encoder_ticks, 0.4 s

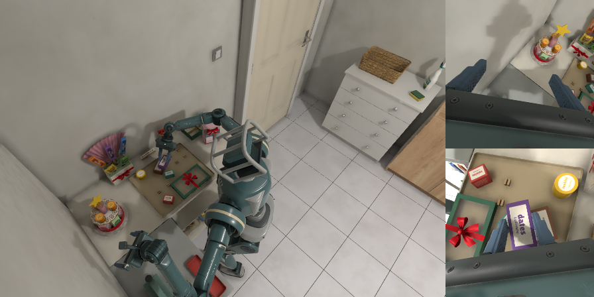R joints 81 37 -88 73 -61 65 -66, 558 -113 127, -1 63 -78, 100 2 1, 42. L joints -14 80 72 116 -92 101 18, 354 481 435, 74 3 -67, 5 -100 0, 110. Torso joints 384. Base. Camera -77 654 1494, 19 -57 -80, -94 -34 2
2967,2471,1050,2874,1353,2784,1301,42,1888,2958,2865,3363,1001,3200,2252,110,384,0,0,2048

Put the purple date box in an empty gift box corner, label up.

2994,2624,1057,2942,1335,2825,1333,40,1888,2958,2865,3363,1000,3200,2253,110,384,0,0,2048
